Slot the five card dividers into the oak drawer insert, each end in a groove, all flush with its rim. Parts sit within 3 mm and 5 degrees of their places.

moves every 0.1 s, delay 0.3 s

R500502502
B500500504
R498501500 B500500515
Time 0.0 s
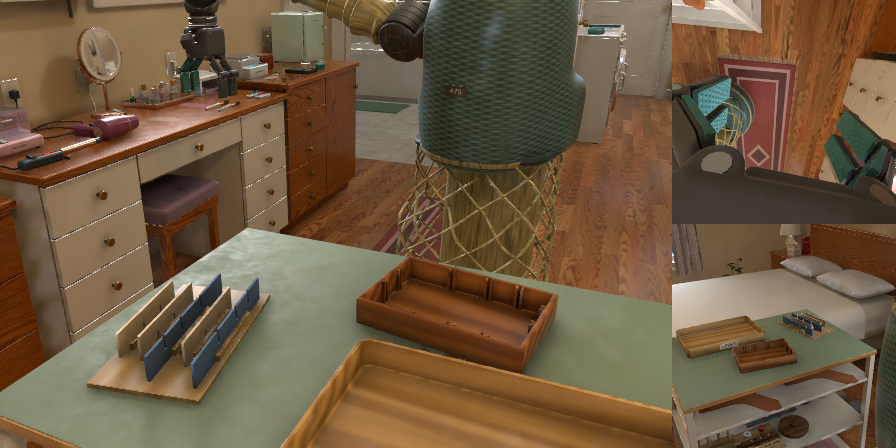C523 R428561596500600500419500558112e430492719

B500500529
R499501498 B500500542
B500500554
B500500563
R499501500 B500500570
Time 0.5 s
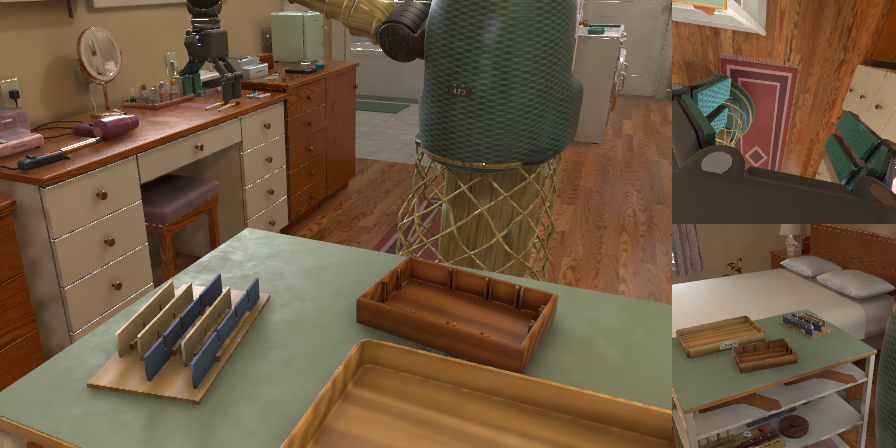C523 R432561586500600500415500553112e427493712

R499501499 B500500573
B500500572
B500500570
B500500564
B500500555
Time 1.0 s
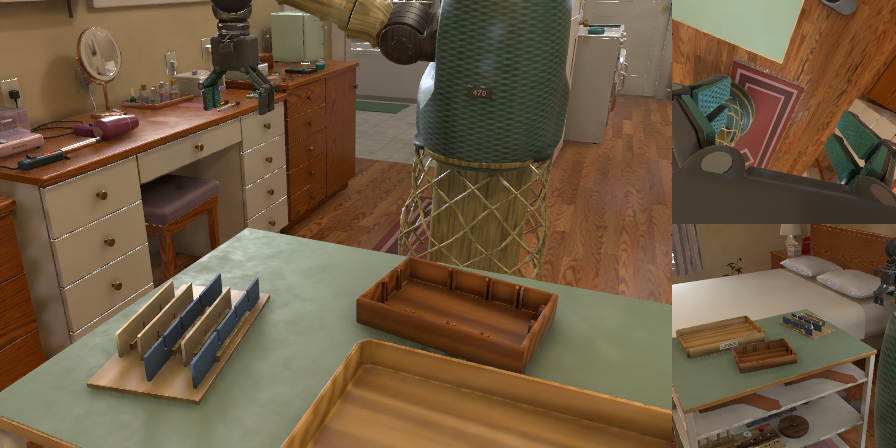C523 R456561546500600500405500530112e419492668

R498500501 B500500543
R497500501 B500500530
R497501501 B500500516
R496501502
hold
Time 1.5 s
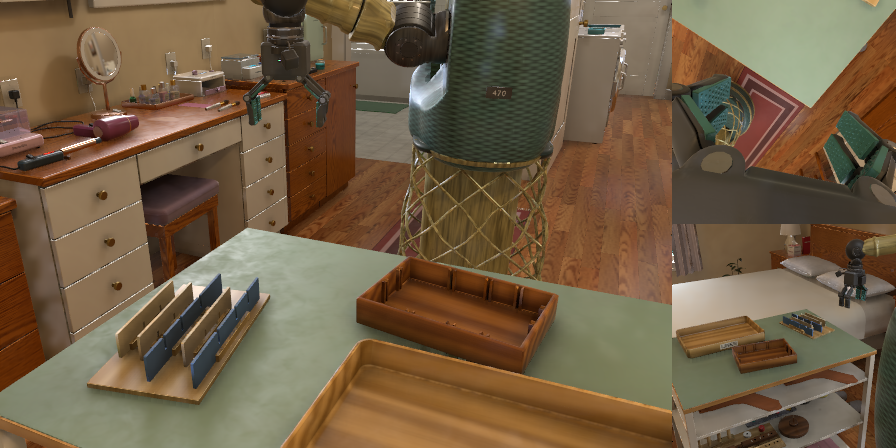C523 R481561519500600501401500510112e421492628

hold
hold
R498503499500500500494
R494506490
R489509478500501500482
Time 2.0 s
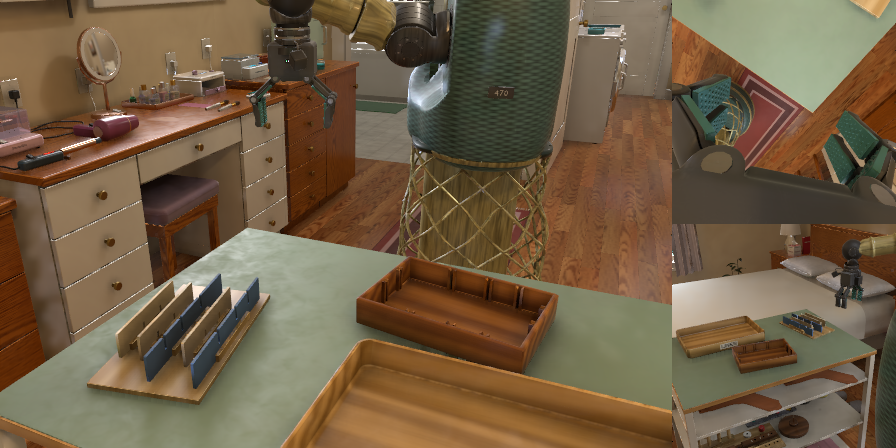C523 R483561517500600500400500508112e422493624

R484513464500502500500
R480516455500502500485e522475453
R477518450499502500500e523480450
R477519448499502500485e525482449
R478519447499502500500e527485447
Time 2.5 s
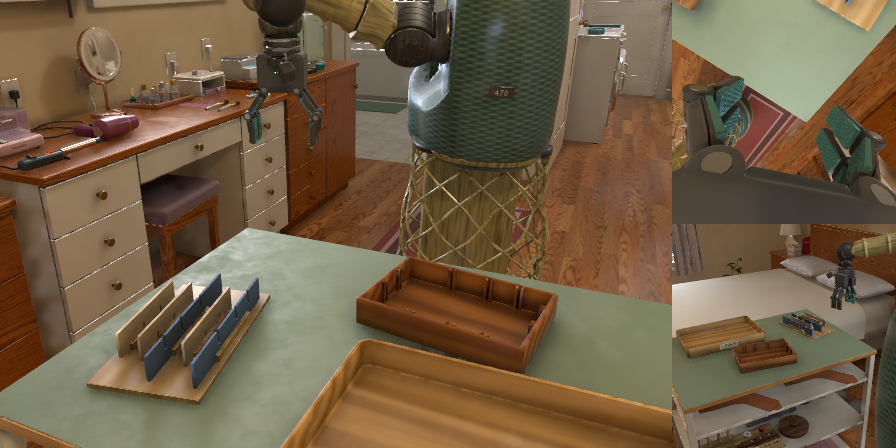C523 R478565506500600501401500510090e425489617

R479518447499502500486e527490448
R478518448499502500500e527495449
R477519448499502500486e529497450
R477520447498503500500e530500450
R478520448498503501487e530505451
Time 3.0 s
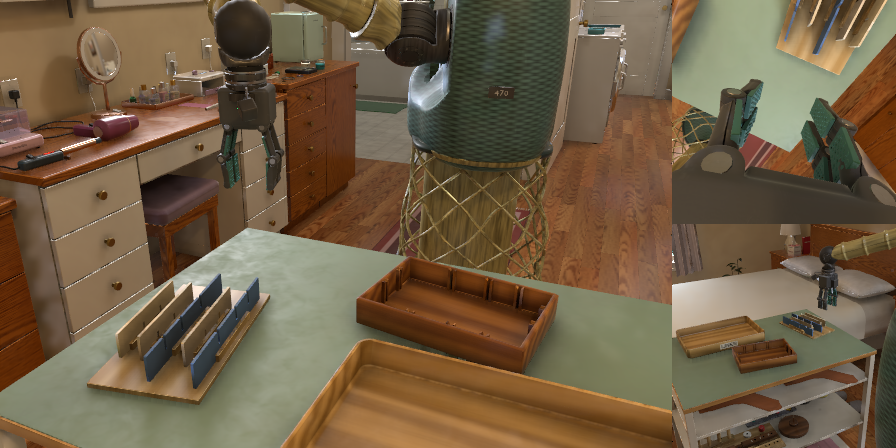C523 R466575478500600501401500514056e433488593

R479522449499502501500e531510451
R479525451499502500490
R480531455
R483534461498502501500
R489532474
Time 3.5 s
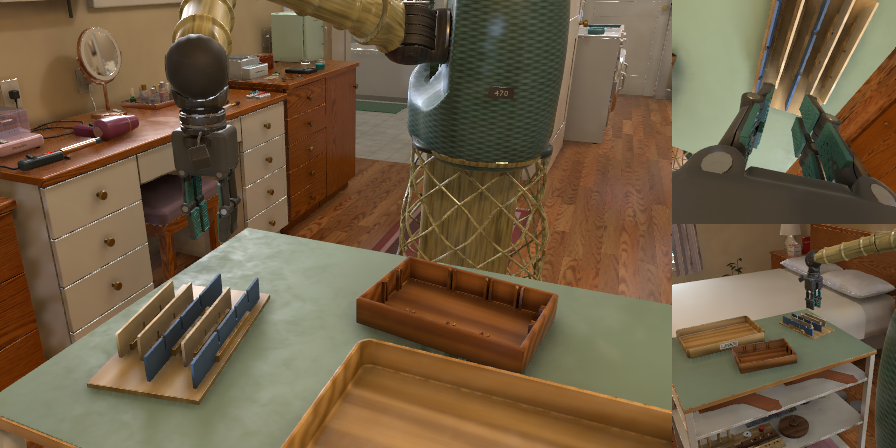C523 R454585451501600501402500519029e445496568

R494526487
R497515495
R499505498499500500497
R500500498500500500497
hold
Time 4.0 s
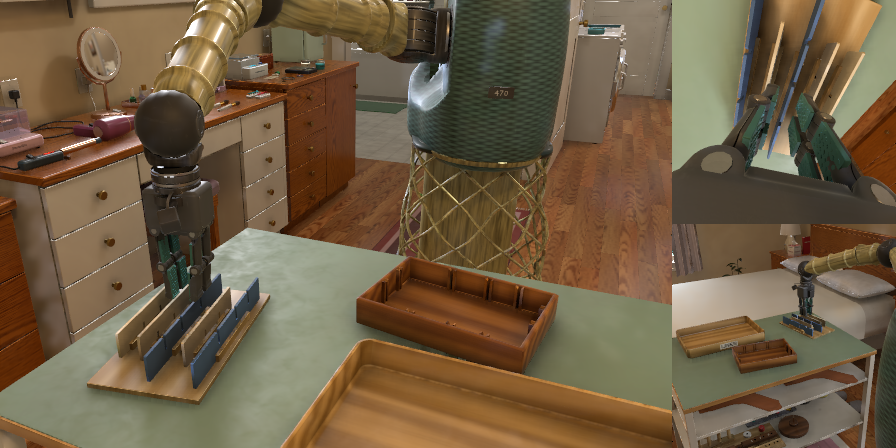C523 R448600437500600500402500521024e455511551

R499502499
hold
hold
hold
hold
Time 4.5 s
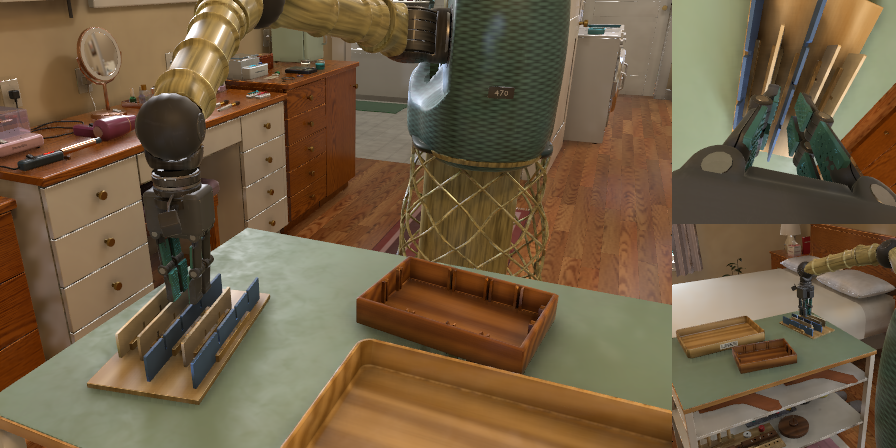C523 R448600437500600500402500521021e456511551

hold
R499502499
hold
R499502498
hold
R499502499
hold
R497507500e503492499
R495518500
R494526500
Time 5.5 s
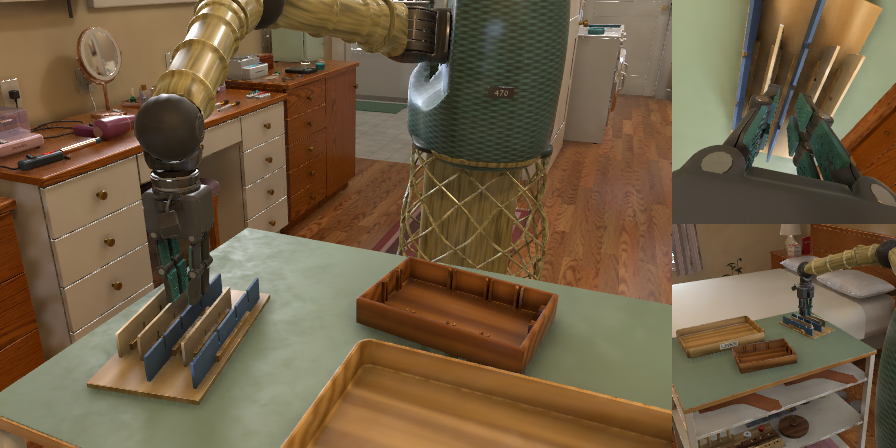C523 R448600436500600500402500521021e456512550

R497527499
R499520499
hold
hold
R499501500500500500479
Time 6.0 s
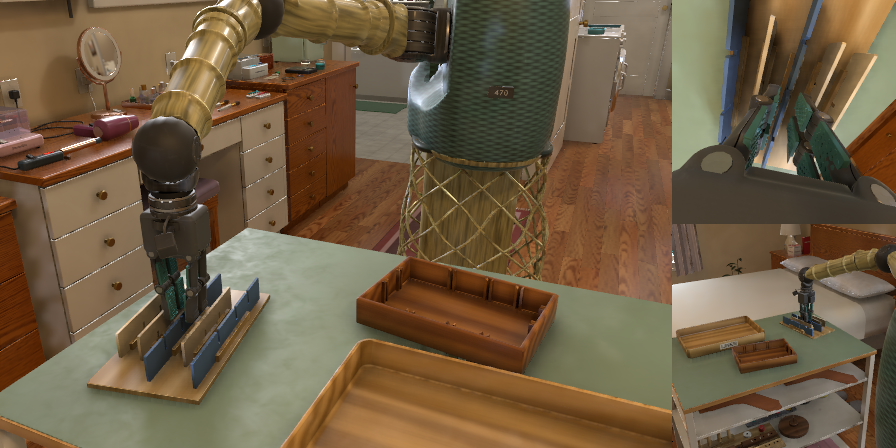C523 R446609437500600500402500521021e456517549

hold
hold
hold
hold
hold
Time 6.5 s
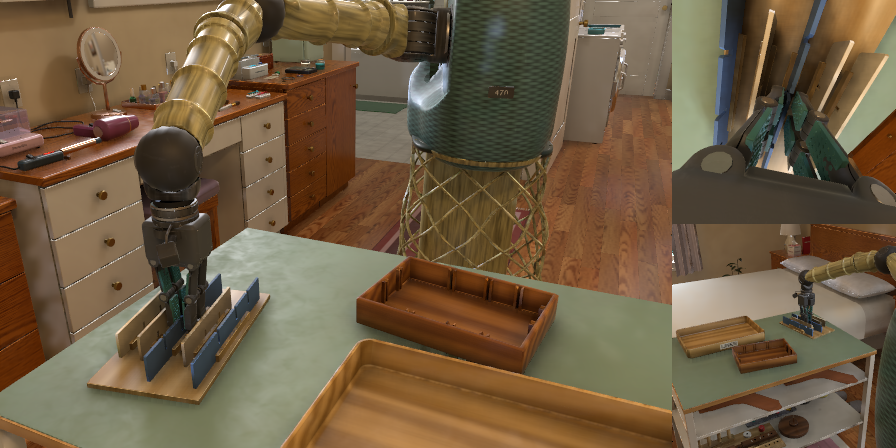C523 R446611437500600500402500521003e456518549

R500487499
R502471499
R512458501500496499500e502463508
R526456504500491499500e502459510
R543469507500486500500e506458508
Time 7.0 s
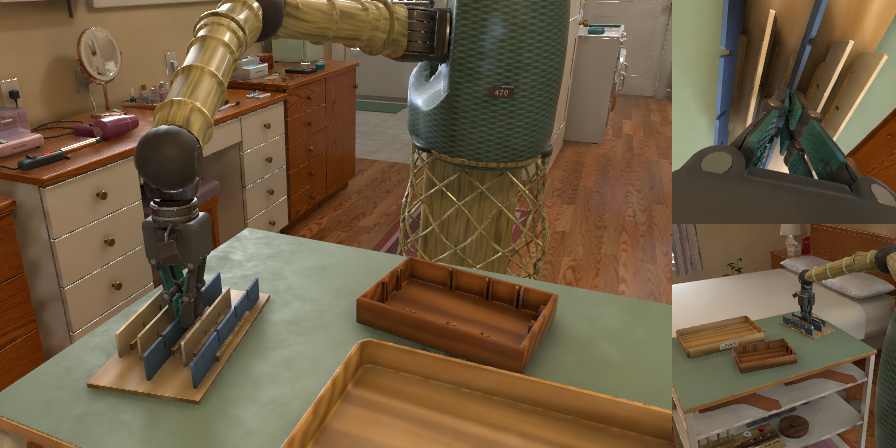C523 R446609437500600500402500521003e456516550

R556486510501481500500e509465504
R562498511501479500500e512472499
R564501512501479499500e515475496
R564501513501478499500e517479493
R564501512500478499500e520480490
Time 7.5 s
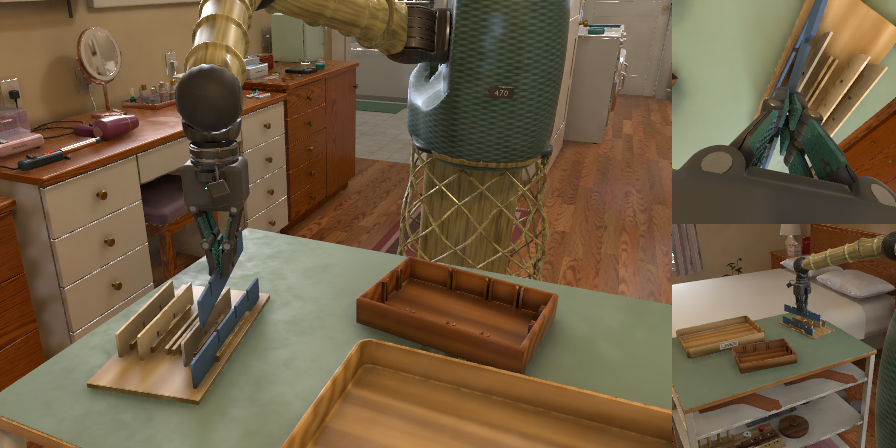C523 R464591440499600500400499501003e454502555

R565501511500479499500e524481486
R564502512501479499500e527483483
R564502512501479499500e530484481
R564501511500478499500e533485479
R563501512500479499500e535487478
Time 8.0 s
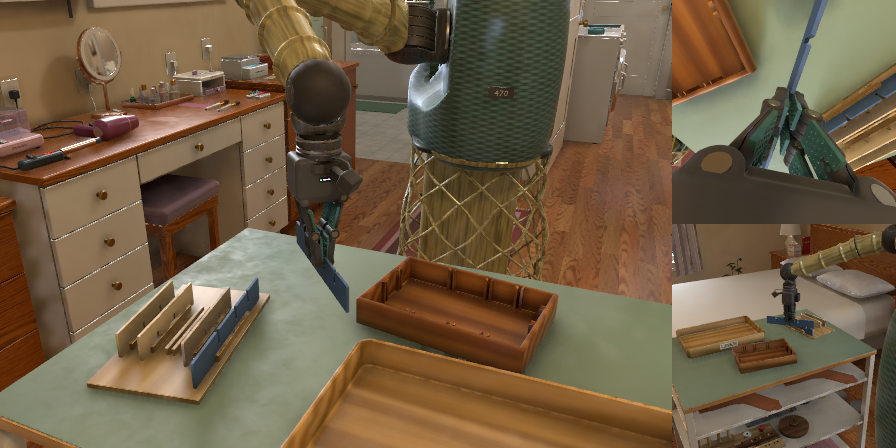C523 R499591446499600500407499462003e458495554

R563502512501479499500e537490476
R561506511501479499500e540493474
R557513511500481499500e541496473
R540521508500487499500
R520523504500493499500
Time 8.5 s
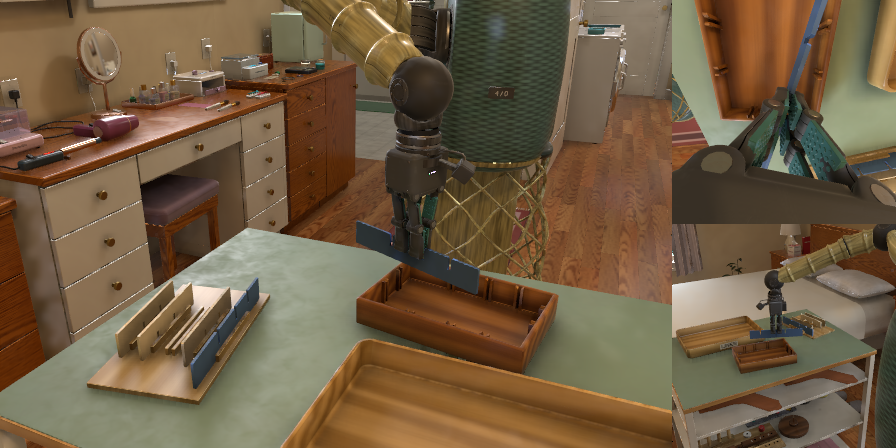C523 R534591453499600500430499429003e468492547

R506516501
hold
hold
hold
R499501500
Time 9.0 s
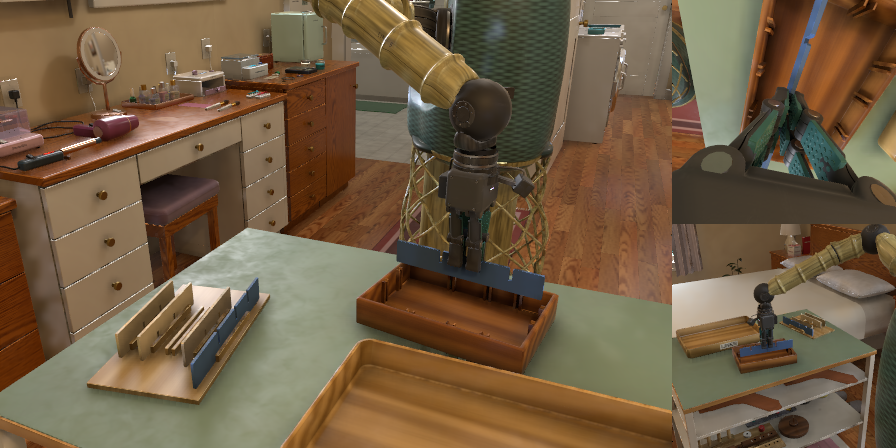C523 R552599456500600500446500416003e476494540

hold
hold
R498501501
hold
hold
hold
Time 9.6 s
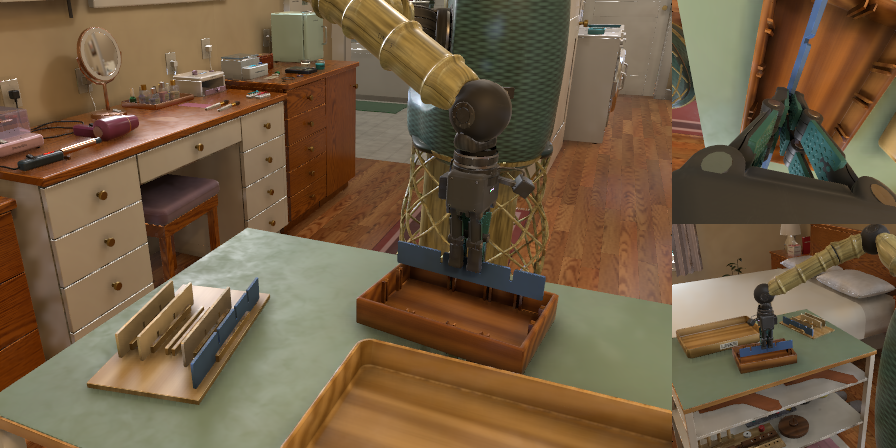C523 R553599456500600500446500416003e476494540

R500502496
R501502494500499501500
R501503495
R500504498
R499507500499500500500
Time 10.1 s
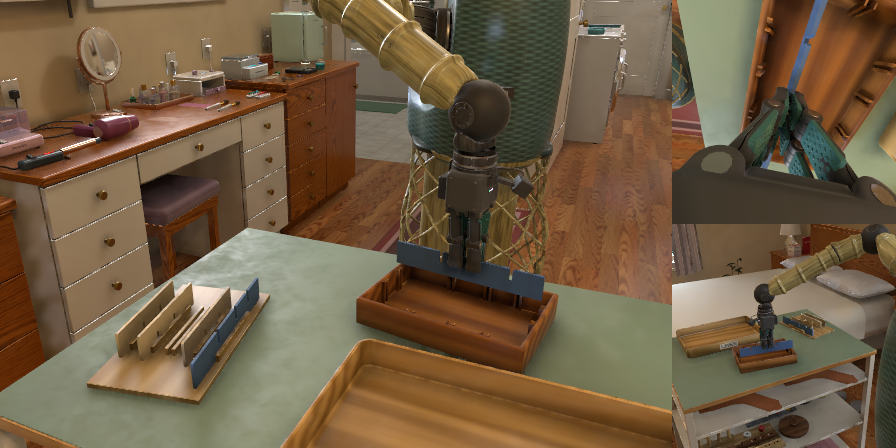C523 R552600456500600500446500416003e477494540

R498510500
R499516500e518504488
R499519500e518507487
R499520500
R499518500
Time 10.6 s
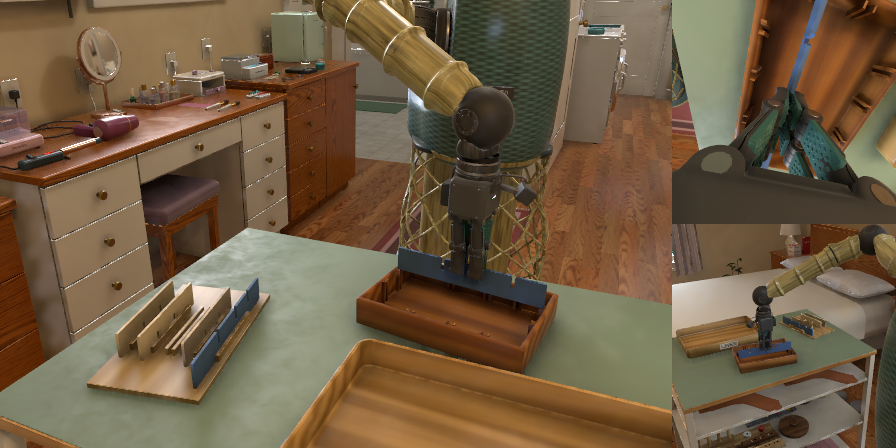C523 R553602454499600499447499415003e478495539

R499513500
R499508500
hold
hold
hold
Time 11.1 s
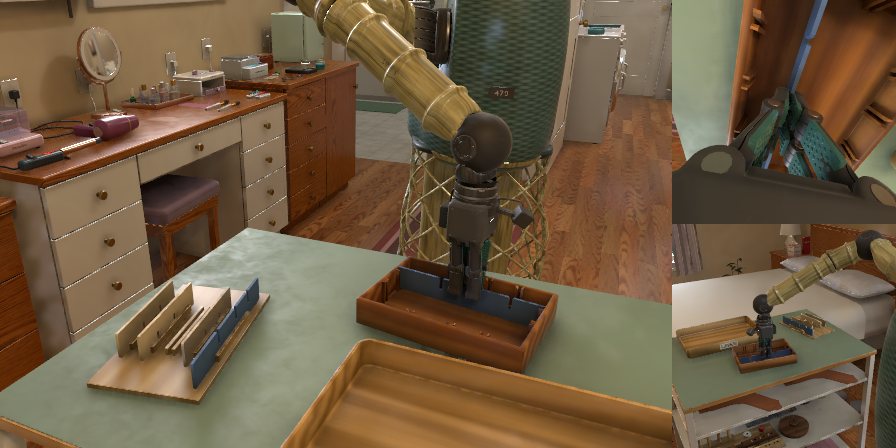C523 R553611454499600500447499415003e479500537

R499502500501500500516
hold
hold
hold
R499493500
R499480500e515486496
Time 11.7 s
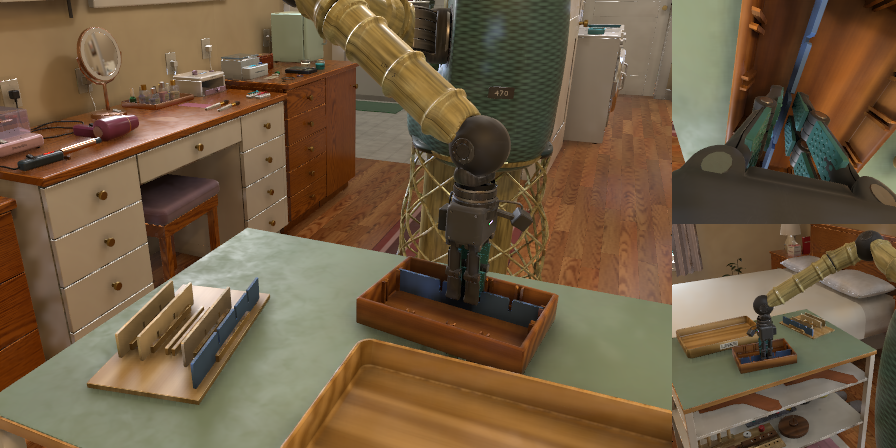C523 R553612455499600500447500415022e479501537

R490469498500503500500e509481501
R474464494500510500500e503479506
R457471490500516500500e498483508
R445486487500520500500
R439497486500523499500
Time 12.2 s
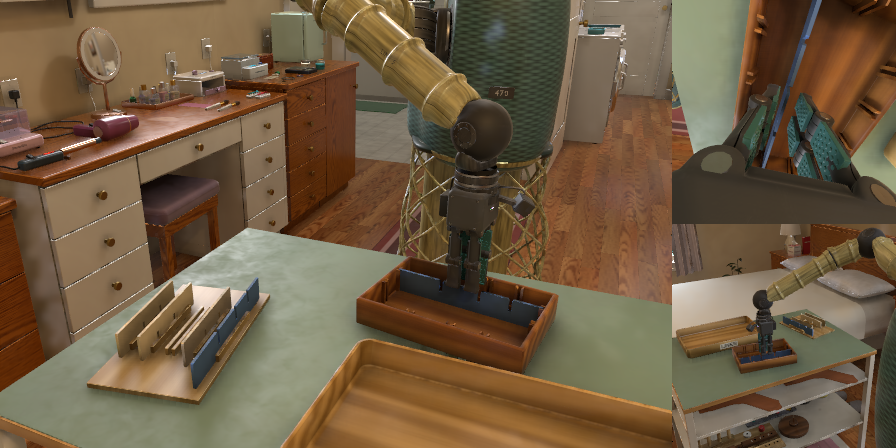C523 R552604454499600500445499416022e477497539

R439501485500523499500e497498503
R438501486500523500500e498500501
R439501486500523500500e500499500
R439502485500524500500e501499500
R439502486500523500500e502500498
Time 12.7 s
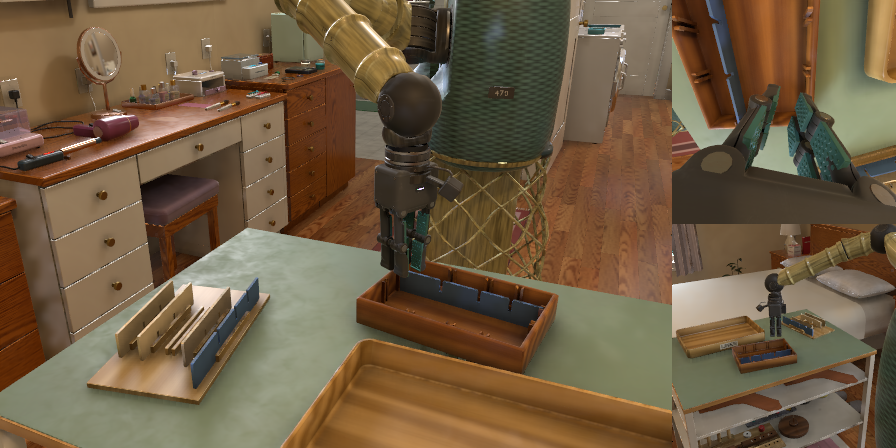C523 R523596448500600500418500442022e466495547

R439502486500523500500e504499497
R438502486500523501500e505500496
R440503485500523501500e506503494
R443506485500522500500
R453511488499518500500
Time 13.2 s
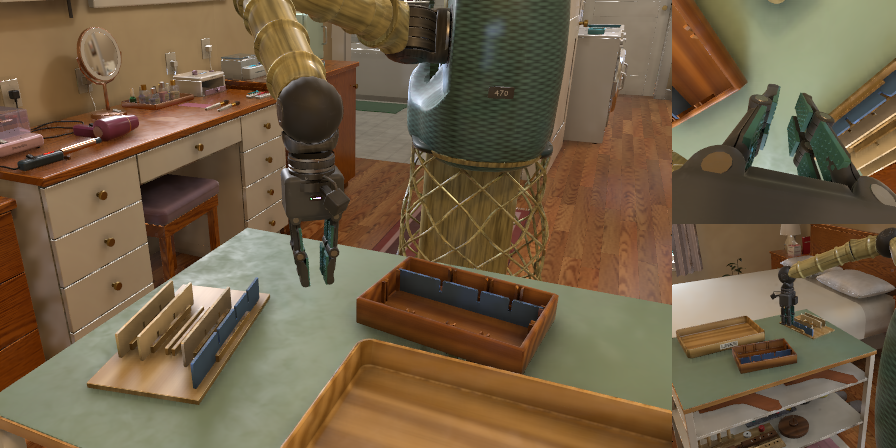C523 R490596440501600500401501483022e460500551

R468517492499512501500
R483515495500507501500
R494509497
hold
hold
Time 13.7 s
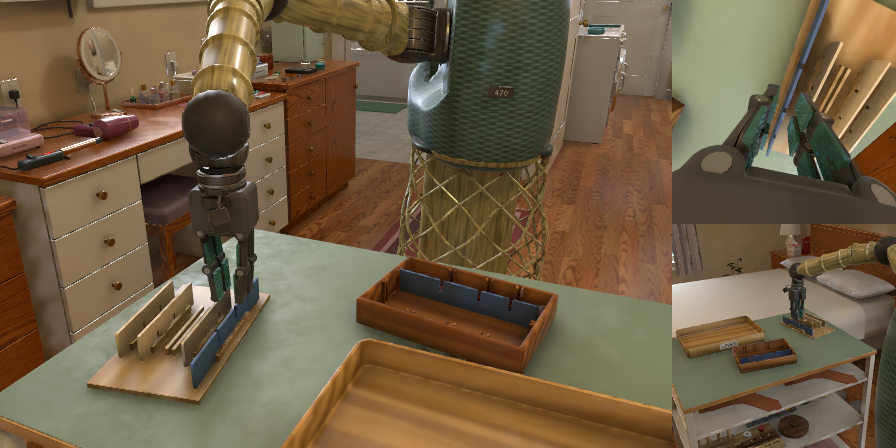C523 R463600434501600500402501519022e459509549

hold
hold
hold
R500501499
hold
R500502499
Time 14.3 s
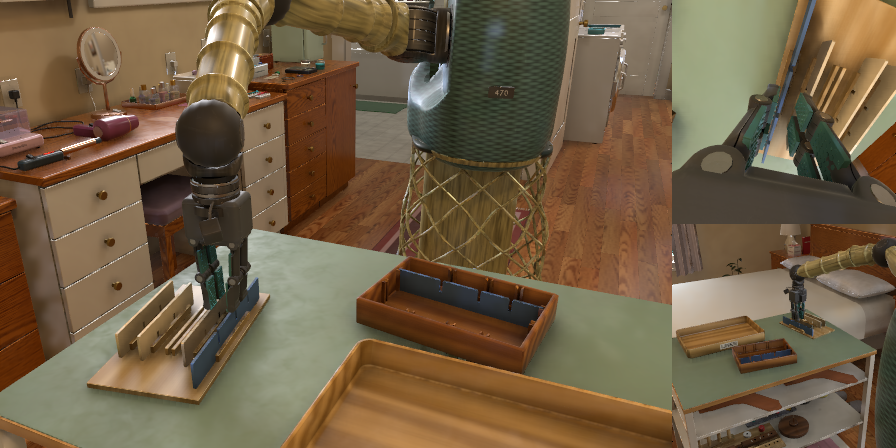C523 R462602434500600500402500522022e460510548

R500502499
hold
R500503499
R500511499
R500520498
R500524498e508502493
R500522499
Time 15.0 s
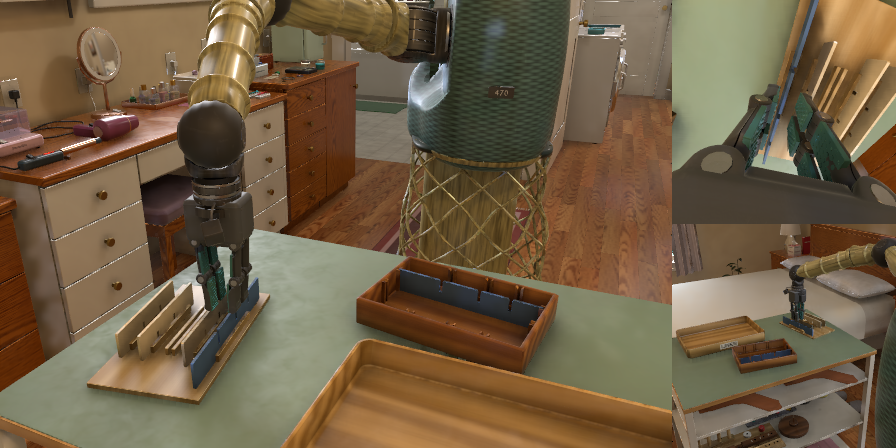C523 R462602433500600500402500521022e460510547

R499513499
hold
hold
R500501500500500500478
hold
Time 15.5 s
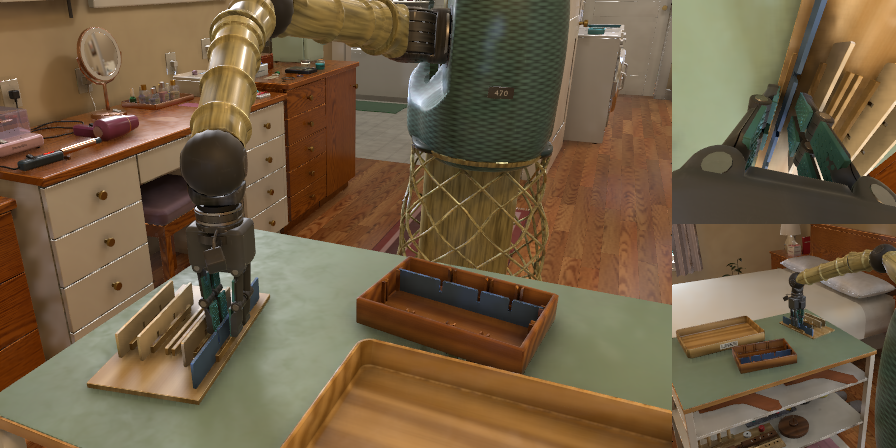C523 R462611433501600500402500521022e461516546

hold
hold
hold
hold
R499487499
R501472499500501500500
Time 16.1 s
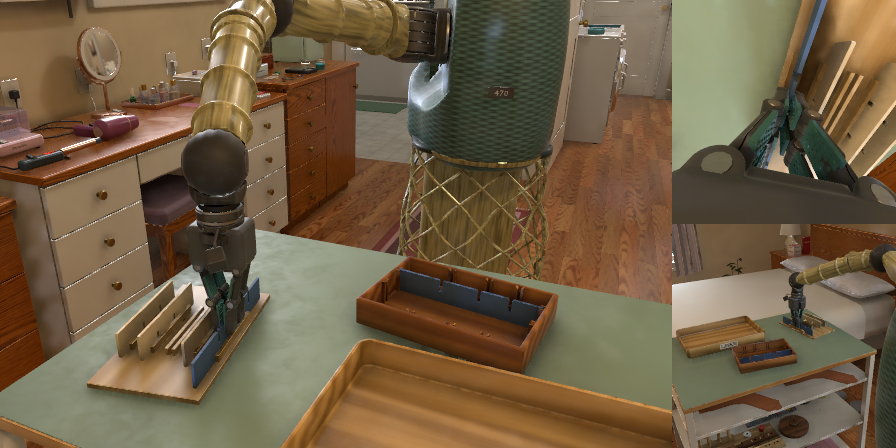C523 R462611433500600500402500521003e460516546

R510459501500507500500
R523456503500515500500e510457505
R539468504500526499500
R551485506500535499500
R557496507501538500500
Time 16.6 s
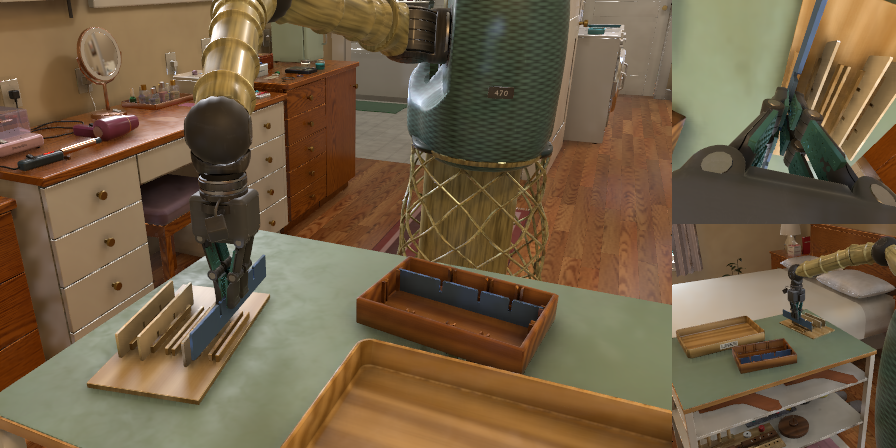C523 R466598433500600499404500529003e460509547

R557499508501538499500e534465489
R557500508500538499500e535469488
R557501508500539499500e541468486
R559501507501539499500e549467483
R560501507501538499500e554468483
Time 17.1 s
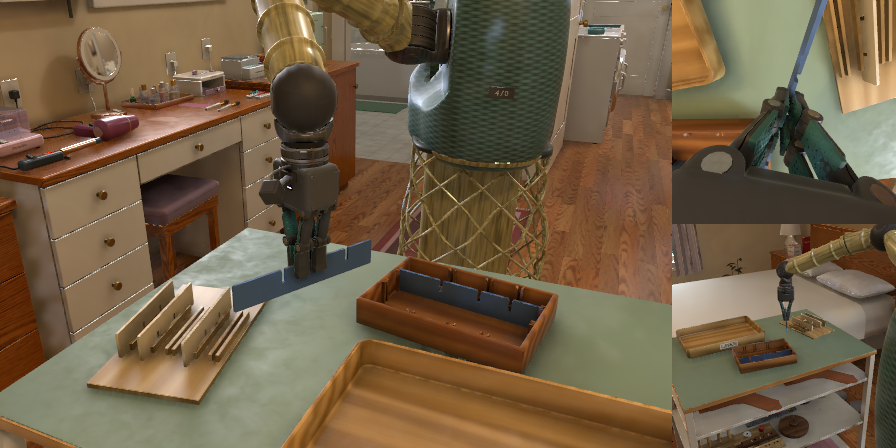C523 R494591437500600499442500581003e468492547

R558501508500538500500e556470484
R556502508500539500500e559471485
R555507508500538499500e563475484
R552513507500534499500e563482483
R536520505500524500500e552493484
